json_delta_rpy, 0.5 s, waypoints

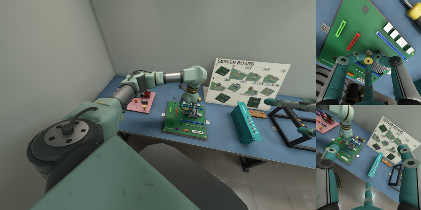R 456 -131 372, 60 54 -60, 60 -79 -11, 142, tips 0 -82 147, 71 41 147, -71 41 147. L 529 166 67, -1 -1 -100, 100 9 -1, 15, tips 0 15 146, 14 -7 145, -14 -8 146. Base. Head 38 48. Camera 89 48 575, 52 41 -75, 61 -79 0

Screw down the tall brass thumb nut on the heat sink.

{"right": {"position": {"x": 0.2, "y": -0.7, "z": -0.2}, "rotation": {"roll": 0.0, "pitch": -0.1, "yaw": 0.0}}, "left": {"position": {"x": -0.3, "y": -0.6, "z": 0.3}, "rotation": {"roll": -0.1, "pitch": -0.8, "yaw": -72.3}, "grip": 0.01, "thumb": {"thumb_x": 0.0, "thumb_y": -13.5, "thumb_z": -7.1}, "index": {"index_x": -16.0, "index_y": 7.9, "index_z": -9.0}, "middle": {"middle_x": 17.7, "middle_y": 10.6, "middle_z": -11.4}}, "base": {"forward": 0.0, "left": -0.2, "turn_left": 0.0}}
